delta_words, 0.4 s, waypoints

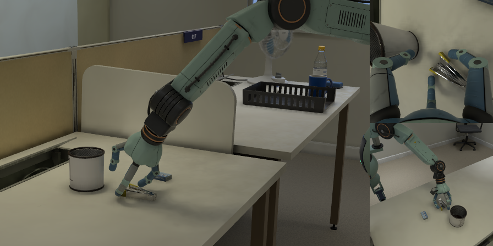R -137 477 1384, -45 83 33, 67 56 -49, 77, tips 0 -46 147, 40 23 146, -40 23 147. Camera 511, 1 23 97, 100 -2 0

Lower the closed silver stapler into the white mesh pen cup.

R down 5 away 1 tipaway 0 open 1t500500500i500500500m500500500
